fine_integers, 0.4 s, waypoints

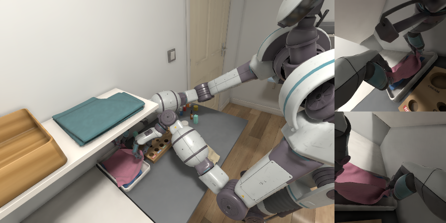R 867 70 88, 21 22 -95, 67 67 30, 0, tips 18 49 153, 31 60 154, 5 61 155. L 701 120 103, 24 25 -94, -66 -67 -35, 0, tips 22 -53 150, 29 -69 153, 6 -68 152. Base. Camera 352 606 755, 28 -78 -57, -96 -27 -9
86711,7032,8811,11484,27721,4340,0,1822,4869,15339,3057,5999,15403,524,6117,15477,70063,11975,10346,-26006,10585,-1823,0,2192,-5270,15025,2928,-6922,15333,623,-6771,15218,0,0,0

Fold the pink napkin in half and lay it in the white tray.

86725,7050,8828,11488,27720,4335,19,2278,6753,14753,2900,4888,14926,583,5514,15207,69712,11130,11292,-25777,10469,-2022,0,2323,-5999,14760,2905,-6143,15038,627,-6752,15277,-20,2,0
